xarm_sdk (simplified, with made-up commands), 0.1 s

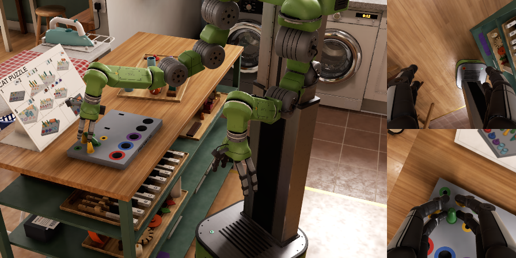R 663 -267 74, 25 -13 -96, -48 -88 0, 9, tips 18 -11 147, 18 15 146, -18 16 147, -18 -16 147. L 424 310 127, 0 0 -100, 0 -100 0, 126, tips 18 74 147, 18 -74 147, -18 -74 147, -18 74 147. Base. Camera 1209 1157 1016, -51 -68 -53, -81 59 1
right.set_servo_cartesian([663.0, -267.5, 74.2, -179.8, -16.4, -28.9])
right.set_gripper_position(62)
right.move_thumb(18.4, -10.7, 146.6)
right.move_index(18.4, 14.5, 146.2)
right.move_middle(-18.4, 15.8, 146.8)
right.move_ring(-18.4, -15.6, 146.8)
left.set_servo_cartesian([424.0, 309.9, 126.9, -179.9, 0.1, 0.0])
left.set_gripper_position(850)
left.move_thumb(18.4, 74.0, 146.6)
left.move_index(18.4, -74.1, 146.5)
left.move_middle(-18.4, -74.1, 146.5)
left.move_ring(-18.4, 74.1, 146.5)
base.move(0.0, 0.0, 0.0)

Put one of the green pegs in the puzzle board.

right.set_servo_cartesian([663.0, -267.4, 74.3, -179.8, -16.4, -29.0])
right.set_gripper_position(10)
right.move_thumb(18.4, -5.7, 146.6)
right.move_index(18.4, 10.5, 146.2)
right.move_middle(-18.4, 17.0, 146.6)
right.move_ring(-18.4, -16.9, 146.5)
left.set_servo_cartesian([423.9, 309.9, 126.9, -180.0, 0.1, 0.0])
base.move(-0.1, 0.0, 0.0)
